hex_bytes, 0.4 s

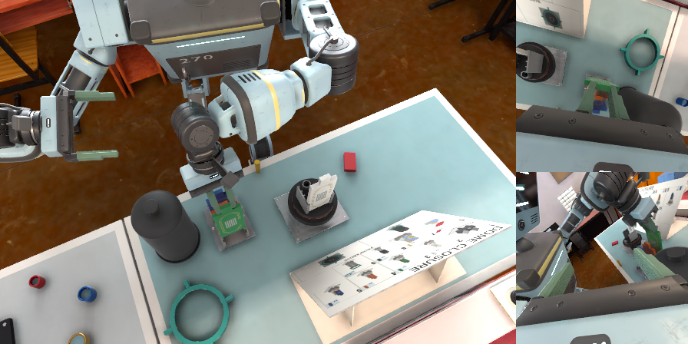R -328 603 432, 96 23 18, 10 31 -95, 110. L -106 725 305, 14 94 -31, -91 0 -41, 23. Base. Camera 951, -4 88 46, 100 5 0

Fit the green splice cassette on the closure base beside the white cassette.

8008008008008008000009385EB4C7800800800FFF800800800
